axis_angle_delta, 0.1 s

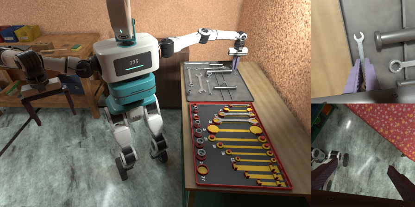R 299 -411 258, 0 0 -100, 0 -100 0, 128. L 49 839 16, 0 0 -100, -50 -87 0, 10. Base. Camera 1028 -267 787, -72 30 -63, 43 90 -5

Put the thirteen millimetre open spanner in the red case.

left position: 0.0 0.0 1.3; gripper: 0.0
base: 0.0 0.0 0.0
